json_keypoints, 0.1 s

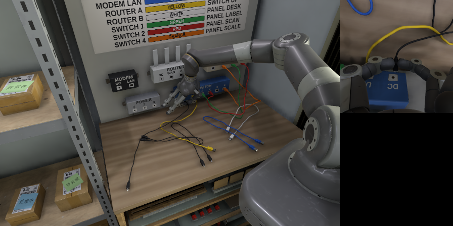R 753 -156 68, 18 -3 -98, 15 99 0, 5, tips 0 -16 157, 30 127 155, 0 12 159, -30 126 156. Base. Camera 2 438 711, 68 -44 -59, -56 -82 -4
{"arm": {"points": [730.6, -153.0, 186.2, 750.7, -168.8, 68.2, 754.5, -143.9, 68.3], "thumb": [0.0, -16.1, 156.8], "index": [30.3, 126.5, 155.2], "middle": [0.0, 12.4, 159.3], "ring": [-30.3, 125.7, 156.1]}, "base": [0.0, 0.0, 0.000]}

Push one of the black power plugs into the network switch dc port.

{"arm": {"points": [732.8, -154.1, 185.5, 753.9, -167.7, 67.8, 757.0, -147.9, 67.7], "thumb": [0.0, 1.6, 145.6], "index": [30.3, 126.5, 155.1], "middle": [0.0, -16.9, 137.9], "ring": [-30.3, 126.7, 155.4]}}
